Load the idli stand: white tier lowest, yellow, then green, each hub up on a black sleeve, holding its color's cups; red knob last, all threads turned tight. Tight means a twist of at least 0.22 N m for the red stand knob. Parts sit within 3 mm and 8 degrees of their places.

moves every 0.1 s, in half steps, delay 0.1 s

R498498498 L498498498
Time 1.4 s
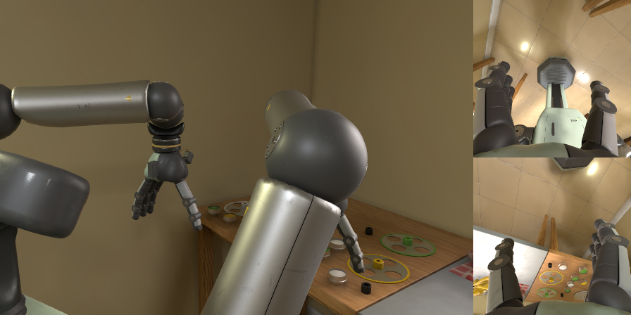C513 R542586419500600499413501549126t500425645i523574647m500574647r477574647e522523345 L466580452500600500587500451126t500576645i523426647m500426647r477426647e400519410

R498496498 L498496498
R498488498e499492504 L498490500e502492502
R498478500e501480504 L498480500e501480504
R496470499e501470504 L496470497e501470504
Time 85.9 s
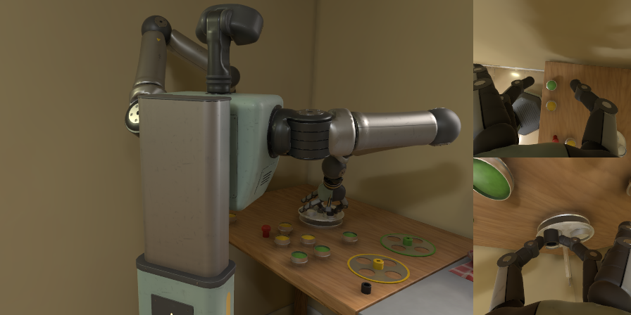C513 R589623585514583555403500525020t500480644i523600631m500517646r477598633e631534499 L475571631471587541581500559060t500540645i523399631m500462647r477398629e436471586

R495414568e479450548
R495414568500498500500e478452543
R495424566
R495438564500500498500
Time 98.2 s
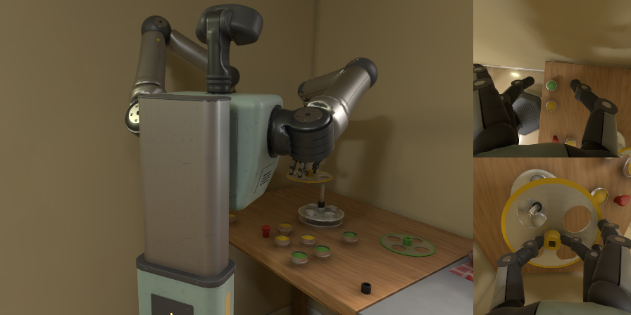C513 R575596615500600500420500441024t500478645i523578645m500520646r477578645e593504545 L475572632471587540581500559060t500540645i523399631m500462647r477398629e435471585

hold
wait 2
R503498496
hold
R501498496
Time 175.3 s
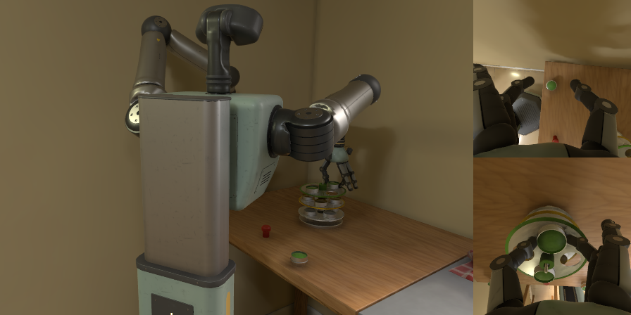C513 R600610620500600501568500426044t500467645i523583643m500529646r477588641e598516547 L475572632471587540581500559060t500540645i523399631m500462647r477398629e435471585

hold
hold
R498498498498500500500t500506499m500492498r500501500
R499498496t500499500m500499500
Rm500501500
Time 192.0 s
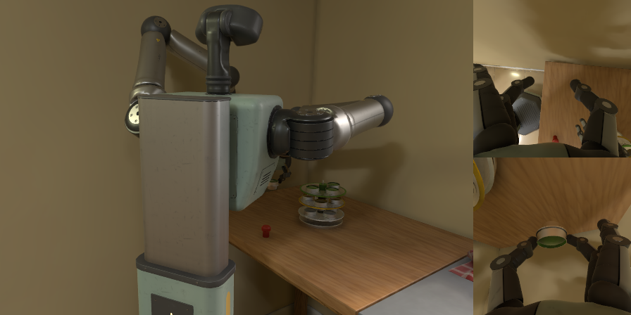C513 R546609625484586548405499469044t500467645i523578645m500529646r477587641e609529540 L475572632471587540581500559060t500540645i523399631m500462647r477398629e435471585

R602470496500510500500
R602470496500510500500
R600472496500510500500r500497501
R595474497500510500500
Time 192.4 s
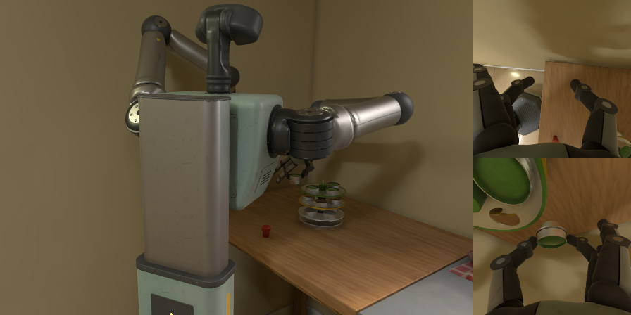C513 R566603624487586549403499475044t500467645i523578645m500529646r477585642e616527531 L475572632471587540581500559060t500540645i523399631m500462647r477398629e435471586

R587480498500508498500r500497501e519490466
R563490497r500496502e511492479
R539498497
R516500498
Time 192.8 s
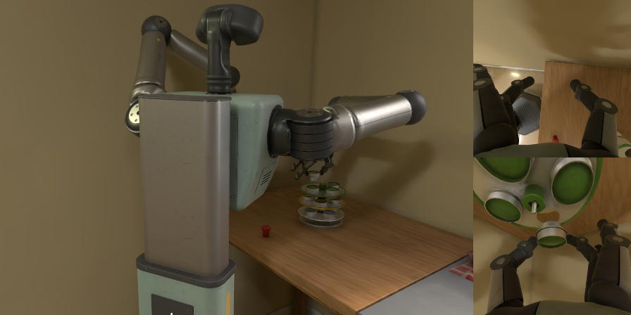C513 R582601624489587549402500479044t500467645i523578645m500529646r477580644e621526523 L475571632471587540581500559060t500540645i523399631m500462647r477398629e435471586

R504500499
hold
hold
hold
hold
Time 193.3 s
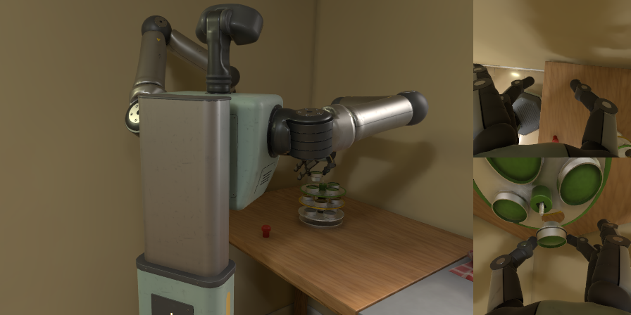C513 R584601624489587549402500479044t500467645i523578645m500529646r477579645e622526522 L475572632471587540581500559060t500540645i523399631m500462647r477398629e436471586

R496498497
R494498499
hold
hold
hold
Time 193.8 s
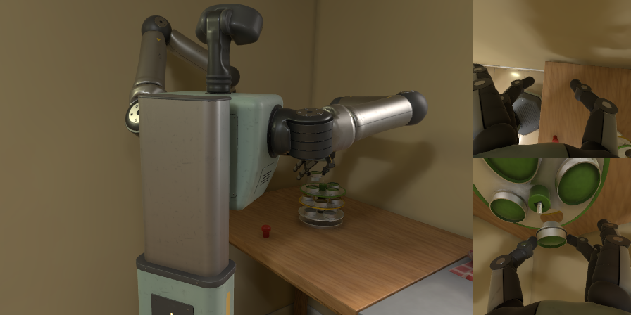C513 R583601624489587549402500479044t500467645i523578645m500529646r477579645e622526522 L475572632471587540581500559060t500540645i523399631m500462647r477398629e436471586

R498504498
R496512497
R494522499
R494530499
R496532499
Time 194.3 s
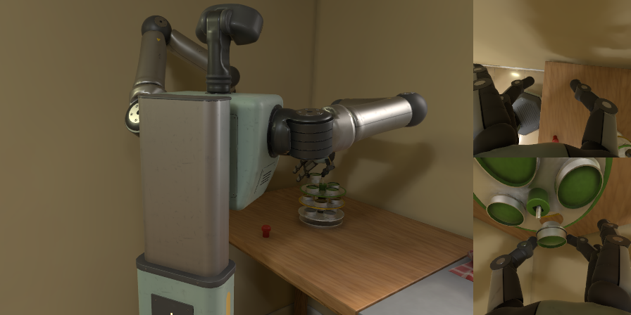C513 R582605624489587549402500479044t500467645i523578645m500529646r477579645e621528523 L475572632471587540581500559060t500540645i523399631m500462647r477398629e436471586

R498530500
R498520498
R498508498
R498502498
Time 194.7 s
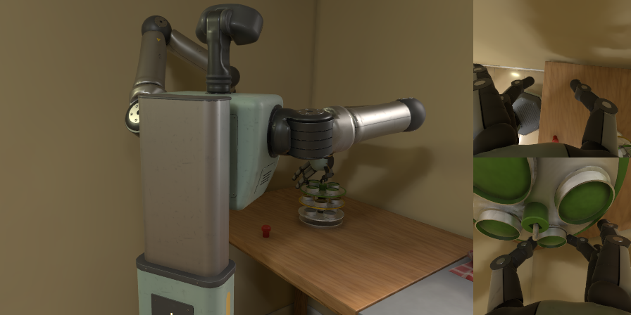C513 R582610625490587549402500479044t500467645i523578645m500529646r477579645e621531524 L475572632471587540581500559060t500540645i523399631m500462647r477398629e436471586

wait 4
R498498500
hold
hold
hold
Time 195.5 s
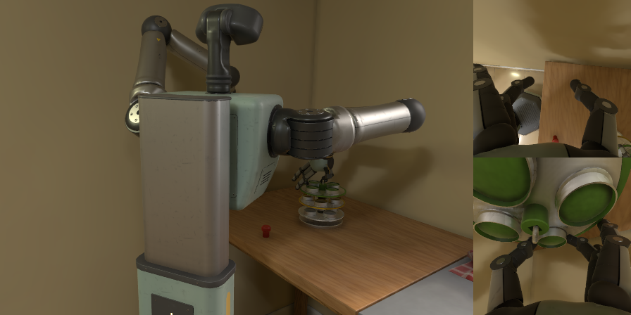C513 R582611625490587549402500479044t500467645i523578645m500529646r477579645e621531524 L475572632471587540581500559060t500540645i523399631m500462647r477398629e435471586

Rt500505499m500491498
Rt500501500m500499500
Rt500499500m500501500
hold
R498496500t500499500m500501500
R498492500t500499500
R498474498t500495500i500502499m500505500r500502499
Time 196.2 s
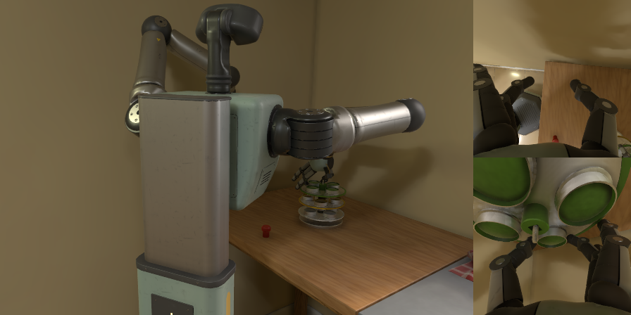C513 R582611625489587549402500479049t500465645i523578645m500532647r477579645e621531524 L475572632471587540581500559060t500540645i523399631m500462647r477398629e436471586

R495458493498498500500t500492500i500513493m500508500r500512493
R483458477494484499500t500493500i500516491r500514492
R465466461488468496500t500496500i500518488r500514492e494466501
R449482445485456494500i500513491r500512491
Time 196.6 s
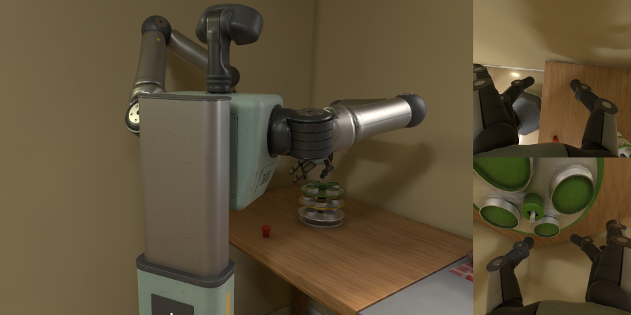C513 R578603620485589544405500468062t500459645i523593637m500539647r477592637e621525523 L475572632471587540581500559060t500540645i523399631m500462647r477398629e435471586

R436496435481446491500i500509493r500510492
R433504430482442487500i500505496r500504496
R433508432482442485500r500507494
R431524432484442486500r500504496
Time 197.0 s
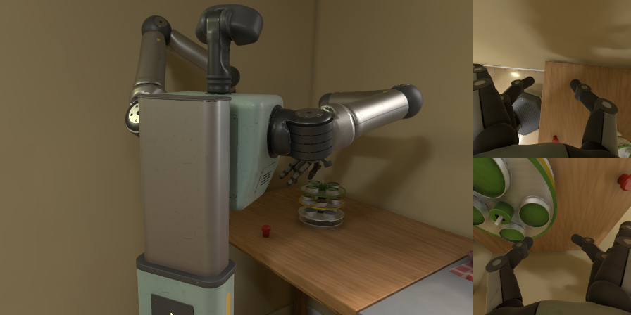C513 R564603606479595523427500432063t500459645i523602630m500540646r477598633e618520527 L475572632471587540581500559060t500540645i523399631m500462647r477398629e435471586

R428538436486440484500e465488546
R428550436488440482500r500502498e458492553
R428554438490442483500e452500558
R430560438493442479500e443504563
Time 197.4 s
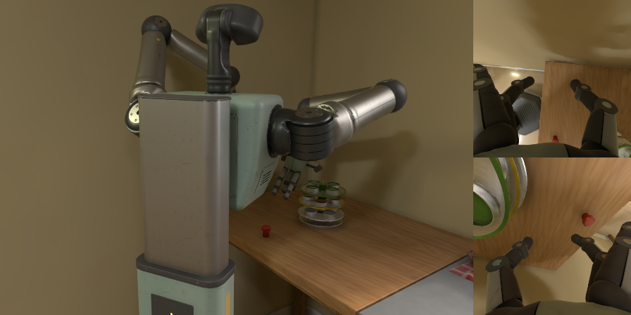C513 R549614592484599506464500407063t500459645i523602629m500540646r477602629e609519537 L475572632471587540581500559060t500540645i523399631m500462647r477398629e436471586

R434560440495444477500
R435558443497454479500
R441552445498468486500
R454538455499482492500
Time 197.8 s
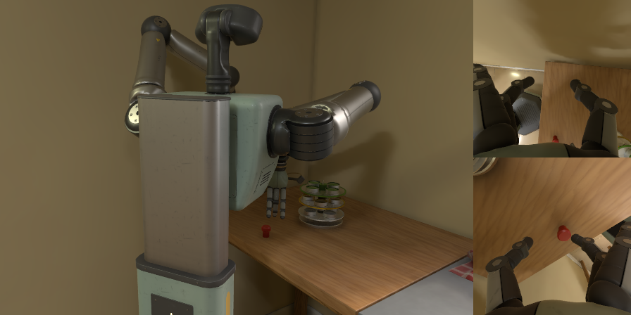C513 R536625581497600500496500400063t500459645i523602630m500540646r477603629e598520548 L475572632471587540581500559060t500540645i523399631m500462647r477398629e435471585

R472520468
R486508482
hold
hold
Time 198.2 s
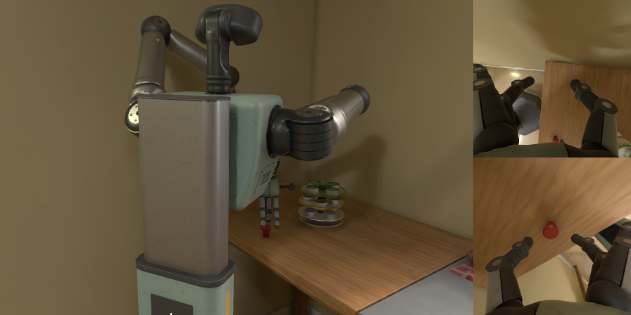C513 R531629575500600500501500400063t500459645i523602630m500540646r477603629e592524553 L475572632471587540581500559060t500540645i523399631m500462647r477398629e436471586

hold
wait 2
R502500498
hold
hold
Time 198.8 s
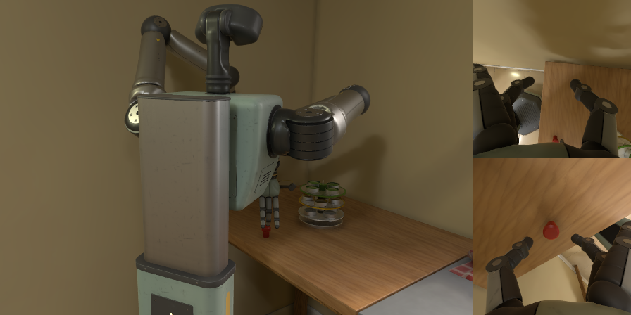C513 R531629575500600500501500400063t500459645i523602630m500540646r477603629e593524553 L475572632471587540581500559060t500540645i523399631m500462647r477398629e435471586

R500498498
hold
R500500498t500502500m500498500
R498508498t500505500m500495500
R498516500t500509500m500491500
R498530500t500511500m500489500
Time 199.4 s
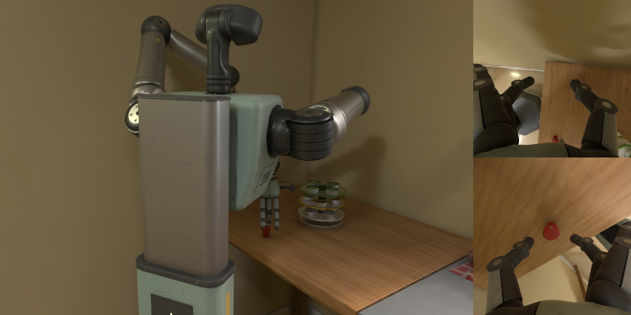C513 R531631575500600500501500400055t500462645i523602630m500535647r477603629e592525553 L475572632471587540581500559060t500540645i523399631m500462647r477398629e435471586

R498538500t500512500m500489500
R498532498t500512500m500488500
R500518498t500502499m500497499
R500506498t500506499i500498501m500492498r500497503
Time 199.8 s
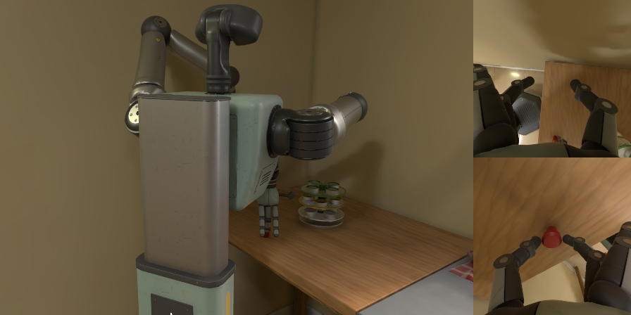C513 R531638575500600500501500400033t500473645i523602630m500524647r477603629e591529554 L475572632471587540581500559060t500540645i523399631m500462647r477398629e435471586

Rt500502499i500500499m500497499r500500501
Rt500506499i500498501m500492499r500497502
Rt500509498i500495504m500487497r500496504
Rt500510498m500486496r500493506
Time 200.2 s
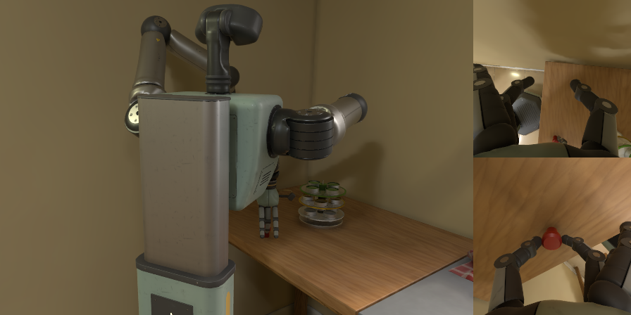C513 R531638576500600500501500400030t500474645i523600630m500522646r477599632e591530554 L475572632471587540581500559060t500540645i523399631m500462647r477398629e435471585

Rt500510497i500494505r500494505
Ri500493505m500486495r500494505
Ri500493504r500495504
Ri500493504
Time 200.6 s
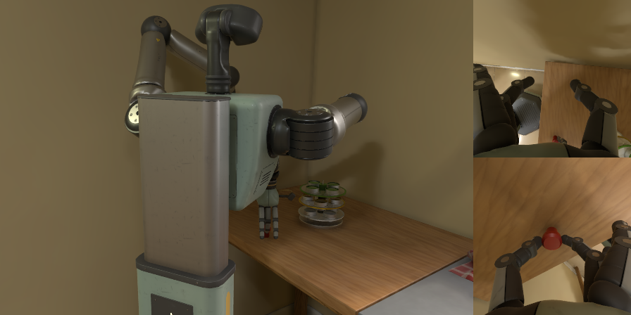C513 R531638576500600500501500400029t500475645i523593637m500522646r477592638e591530554 L475572632471587540581500559060t500540645i523399631m500462647r477398629e435471586

R500490498i500493504r500498501
R500476498
R502450498502498500500i500495503r500498501e505462491
R508430501502494500500i500495503r500496502e510446483
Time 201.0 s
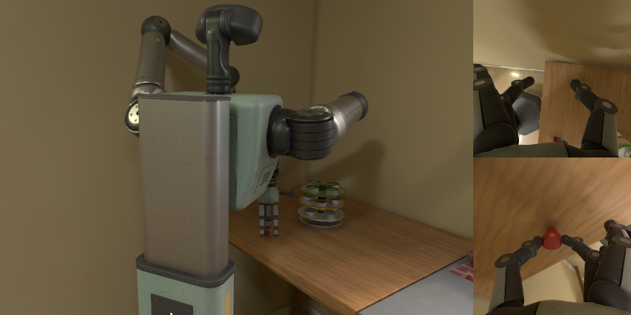C513 R531633576500600500502500400029t500475645i523585641m500522646r477589640e592526553 L475572632471587540581500559060t500540645i523399631m500462647r477398629e435471586

R527424512500476500500
R547432523500458500500i500495503r500495503
R564438533500446500500i500496502r500495502
R571440538500440500500
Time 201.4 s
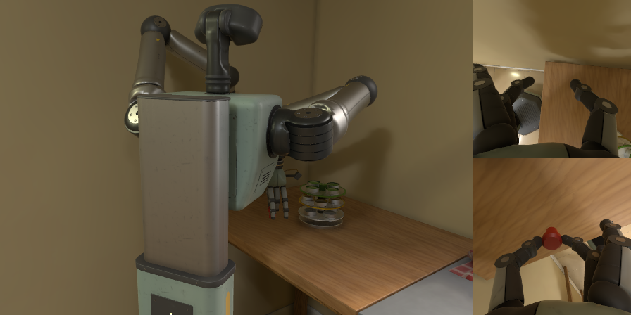C513 R538620579499600501524501403029t500475645i523580644m500522646r477584643e596517548 L475572632471587540581500559060t500540645i523399631m500462647r477398629e435471586

R573442538500438500500
R572442536500438500500r500497501
R571442538500436500500e508456469
R571442538502436498500
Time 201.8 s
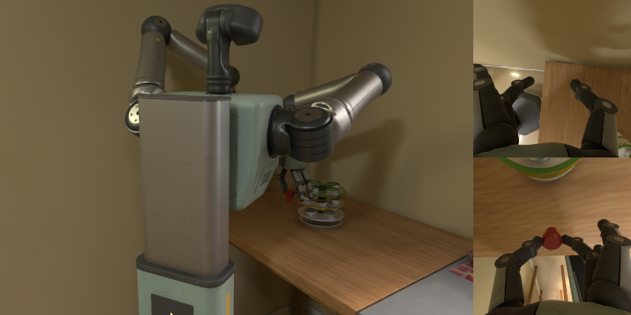C513 R554607588499600500565501424029t500475645i523578645m500522646r477579644e602508540 L475572632471587540581500559060t500540645i523399631m500462647r477398629e435471586

R571442538502438498500
R571444538500438498500
R575450543500436500500
R574462549500438500500
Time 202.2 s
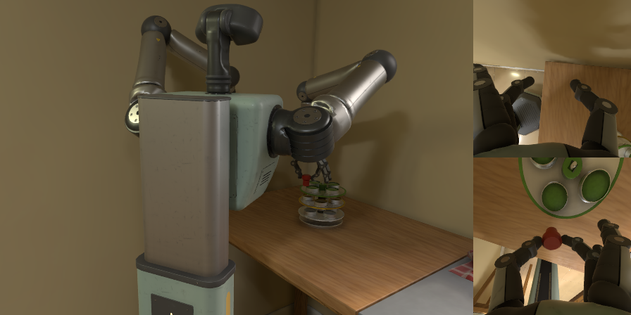C513 R573594598499600500594501467029t500475645i523578645m500522646r477578644e602497533 L475572632471587540581500559060t500540645i523399631m500462647r477398629e435471586

R572476552502444498500
R566490551502454498500
R551500539500472500500
R531504522500488500500
